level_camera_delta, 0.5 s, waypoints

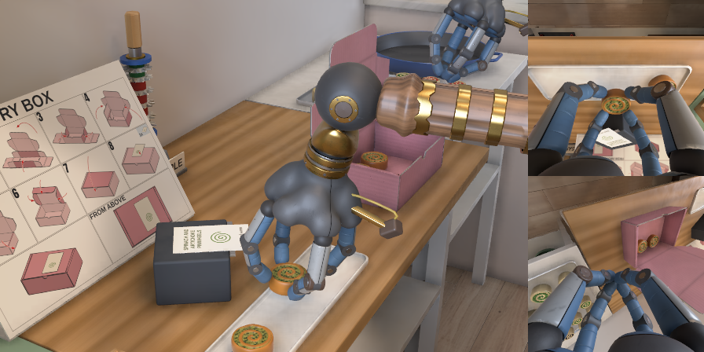R 376 489 1508, -48 84 -26, -87 -49 5, 8, tips 0 -14 177, 9 -1 175, 0 13 176, -9 0 176. L 31 576 888, -24 96 13, 24 19 -95, 50, tips 0 35 178, 36 0 179, 0 -35 179, -34 0 178. Base. Camera 647, 0 43 90, 100 1 0

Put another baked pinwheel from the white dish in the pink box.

R500501500500500500492t500514492i480500486m500480486r520500486 L560470600501499500486t500496498i493500497m500507498r506500497 B500500500
